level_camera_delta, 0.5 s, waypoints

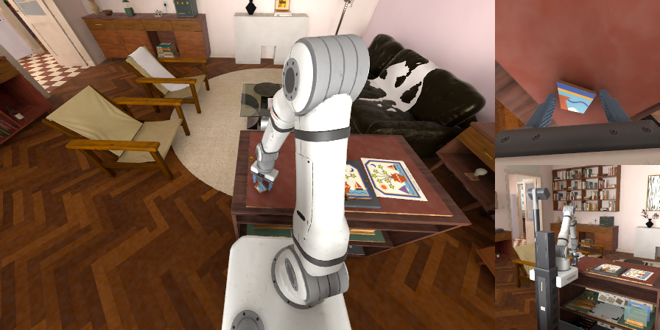R 72 670 417, 0 100 0, 84 0 -54, 69. Base. Head 3 52. Camera 1530, 0 78 62, 100 0 0

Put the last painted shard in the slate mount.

R500507500500501500488 B500500500
